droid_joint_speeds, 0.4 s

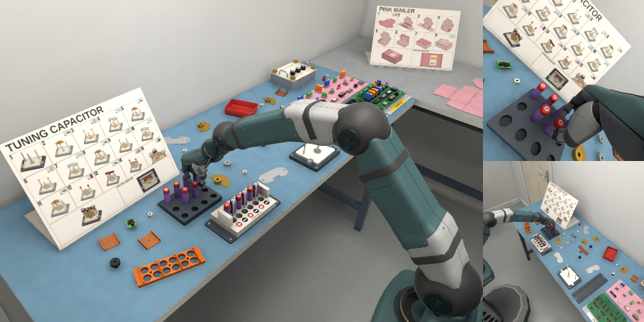R joints 8 37 85 21 0, 725 -82 68, 0 0 -100, 99 -15 0, 13, tips 15 27 124, 15 67 125, 6 43 74. Torso joints 564. Base. Camera 183 582 797, 40 -69 -60, -85 -52 3

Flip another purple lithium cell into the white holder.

[0.00, 0.00, 0.00, 0.00, 0.00, 0.93, 0.000, 0.010, 0.000, 0.001, -0.010, 0.000, 0.000, 0.000, 0.000, 0.000, 0.000, 0.000, 0.000]
